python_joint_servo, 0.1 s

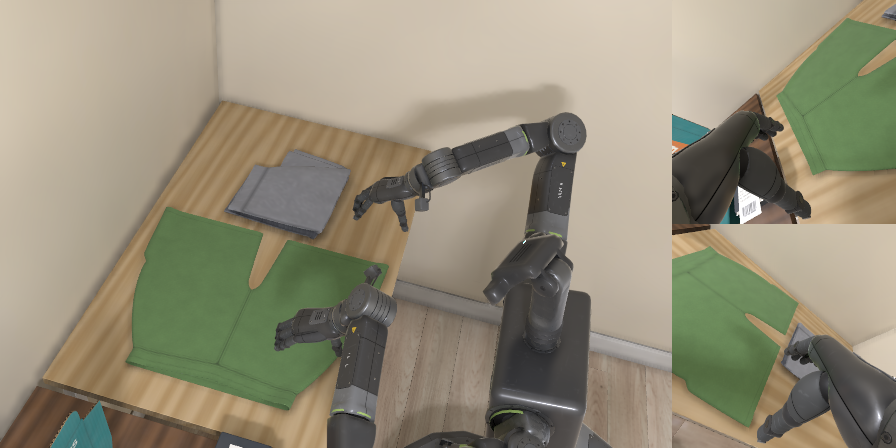R joints 7 123 24 125 100 -59 51, 429 -285 231, 0 0 -100, 100 0 0, 96, tips 15 -12 123, 21 106 124, 4 106 125, -13 107 122, -28 104 102. L joints 119 34 -79 114 76 -96 77, 482 90 223, 0 0 -100, -100 0 0, 96, tips 15 12 123, 21 -106 124, 4 -106 125, -13 -107 122, -28 -104 102. Torso joints 165. Base. Camera 313 857 1424, 13 -67 -73, -96 -28 9
right.servo_j([0.127, 2.146, 0.423, 2.189, 1.738, -1.034, 0.890])
right.gripper.move(0.096)
right.move_thumb(0.015, -0.012, 0.123)
right.move_index(0.021, 0.106, 0.124)
right.move_middle(0.004, 0.106, 0.125)
right.move_ring(-0.013, 0.107, 0.122)
right.move_little(-0.028, 0.104, 0.102)
left.servo_j([2.076, 0.602, -1.383, 1.991, 1.320, -1.676, 1.351])
left.gripper.move(0.096)
left.move_thumb(0.015, 0.012, 0.123)
left.move_index(0.021, -0.106, 0.124)
left.move_middle(0.004, -0.106, 0.125)
left.move_ring(-0.013, -0.107, 0.122)
left.move_little(-0.028, -0.104, 0.102)
torso.move(0.165)
base.move(0.000, 0.000, 0.000)

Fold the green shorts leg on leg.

right.servo_j([0.124, 2.148, 0.424, 2.186, 1.741, -1.034, 0.889])
left.servo_j([2.076, 0.601, -1.384, 1.988, 1.320, -1.676, 1.349])
base.move(0.034, -0.022, 0.031)
